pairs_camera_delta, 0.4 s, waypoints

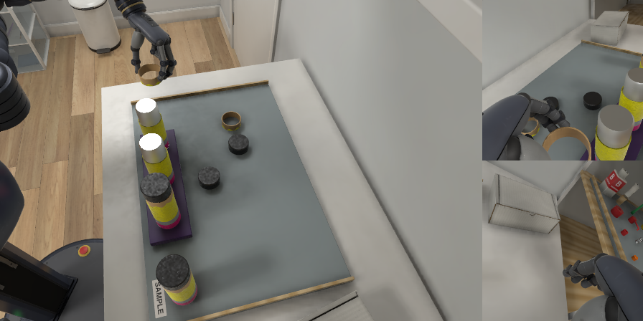R -169 348 386, -2 57 82, 98 19 -11, 96, tips 15 -12 123, 21 106 124, 4 106 125, -13 107 122, -28 104 102. L -231 -226 818, -17 86 48, -95 -28 16, 53, tips 15 -13 124, 24 -80 126, 6 -81 125, -10 -43 56, -22 -42 51. Base. Camera 772, 2 -56 -83

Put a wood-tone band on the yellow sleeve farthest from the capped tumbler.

R: position x=-1 y=+1 z=+0 | L: position x=+1 y=+53 z=-63 rotation rx=-0.4 ry=+0.1 rz=+0.2 grip=-14 thumb thumb_x=+1 thumb_y=-13 thumb_z=-2 index index_x=+0 index_y=+7 index_z=-1 middle middle_x=+0 middle_y=+7 middle_z=-1 ring ring_x=+0 ring_y=+0 ring_z=+0 little little_x=+1 little_y=+1 little_z=+1 | base forward=+0 left=+0 turn_left=+0.0
